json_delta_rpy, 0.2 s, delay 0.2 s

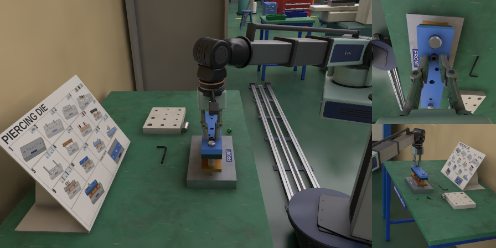R 424 675 146, 0 0 -100, 90 44 0, 19. Base. Camera 175 1352 556, 39 -80 -46, -91 -42 -4

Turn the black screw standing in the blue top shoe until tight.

{"arm": {"position": {"x": 0.5, "y": 1.0, "z": 0.0}, "rotation": {"roll": 0.0, "pitch": 0.0, "yaw": 10.7}, "grip": 0.00}}
